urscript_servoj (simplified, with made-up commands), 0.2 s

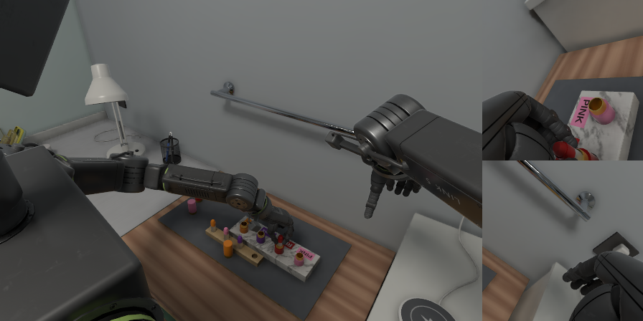R joints 120 49 -110 112 -104 69 -113, 540 -175 1134, 0 0 -100, 100 0 0, 81, tips 13 -10 103, 18 89 104, 3 90 105, -11 90 102, -24 88 86. L joints 53 31 -73 94 40 -55 36, 546 42 858, -1 -4 -100, -87 50 -2, 6, tips 12 -29 104, 20 -48 105, 4 -48 104, -8 -36 47, -18 -35 43. Torso joints 757. Base. Camera 79 -296 1478, 58 61 -54, 72 -70 -1
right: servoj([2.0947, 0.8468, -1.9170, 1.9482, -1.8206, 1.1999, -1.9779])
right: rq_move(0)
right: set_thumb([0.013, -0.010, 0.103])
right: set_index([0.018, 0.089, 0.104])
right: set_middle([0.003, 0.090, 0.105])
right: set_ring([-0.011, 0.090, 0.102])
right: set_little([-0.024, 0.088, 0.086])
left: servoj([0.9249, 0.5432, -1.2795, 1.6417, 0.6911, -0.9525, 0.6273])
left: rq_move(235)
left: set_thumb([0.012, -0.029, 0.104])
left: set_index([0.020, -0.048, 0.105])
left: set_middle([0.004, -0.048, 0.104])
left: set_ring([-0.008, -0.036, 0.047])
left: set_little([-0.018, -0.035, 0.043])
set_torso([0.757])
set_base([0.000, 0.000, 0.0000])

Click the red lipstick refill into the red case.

right: servoj([2.0938, 0.8439, -1.9166, 1.9415, -1.8178, 1.1992, -1.9820])
left: servoj([0.9161, 0.5384, -1.2851, 1.6254, 0.6876, -0.9413, 0.6236])
left: rq_move(255)
left: set_thumb([0.015, -0.050, 0.095])
left: set_index([0.018, -0.036, 0.100])
left: set_middle([0.004, -0.040, 0.101])
left: set_ring([-0.008, -0.035, 0.047])
set_base([0.000, 0.000, -0.0002])
